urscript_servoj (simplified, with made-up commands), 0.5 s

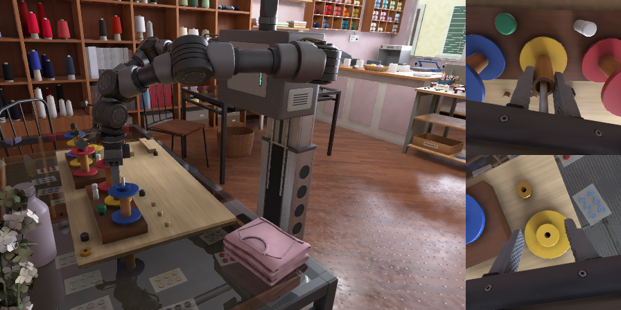R joints 89 73 -121 90 -34 -15 -60, 528 -601 74, 45 -13 -88, -28 -96 0, 56. L joints 94 -15 -125 50 -62 25 -38, 598 -22 113, 0 0 -100, -31 -95 0, 26. Torso joints 760. Base. Camera 855 878 548, -57 -74 -36, -80 60 4
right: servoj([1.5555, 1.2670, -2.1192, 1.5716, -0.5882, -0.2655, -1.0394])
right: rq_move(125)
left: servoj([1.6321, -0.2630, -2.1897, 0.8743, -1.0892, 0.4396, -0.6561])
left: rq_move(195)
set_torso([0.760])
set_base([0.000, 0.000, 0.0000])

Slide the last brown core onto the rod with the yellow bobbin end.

right: servoj([1.4722, 1.2288, -2.1277, 1.5237, -0.5145, -0.2681, -1.0325])
left: servoj([1.6324, -0.2618, -2.1896, 0.8762, -1.0906, 0.4399, -0.6568])
left: rq_move(255)
set_base([0.000, 0.000, -0.0001])
